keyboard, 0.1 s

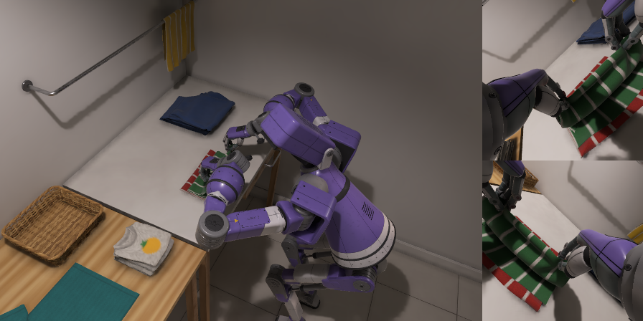R 19 1117 1247, -17 98 8, -97 -18 19, 0, tips 17 48 121, 25 57 126, 4 55 125, -13 50 121. L -64 1116 1074, -17 98 8, 76 18 -62, 0, tips 21 -47 122, 22 -60 126, 4 -48 122, -13 -49 122. Base. Camera 2032, 4 69 72, 100 -5 0

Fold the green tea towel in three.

R> a4 r6 w3 j1 L> a5 r7 w2 j1
